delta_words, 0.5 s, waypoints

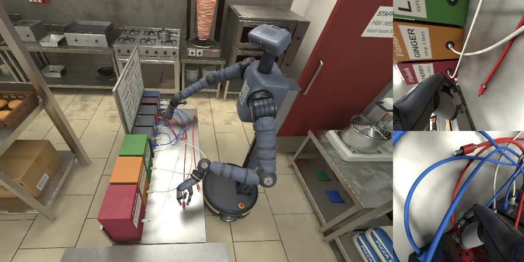R -210 963 1146, -71 57 42, 10 67 -74, 2, tips 15 35 124, 16 59 126, 7 45 63, -10 43 56, -22 42 51. L -8 929 418, 3 68 -73, 100 0 5, 9, tips 16 -30 124, 15 -64 125, 6 -43 74, -10 -40 66, -22 -39 59. Base. Camera 1002, 4 70 72, 100 -6 0

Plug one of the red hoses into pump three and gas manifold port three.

R left 8 up 2 away 1 ccw 1 close 2t504539479i509460475m500499501r500500500l500500500 L right 0 open 1t500500499i500500500m500500499r500500500l500500499 B500500500
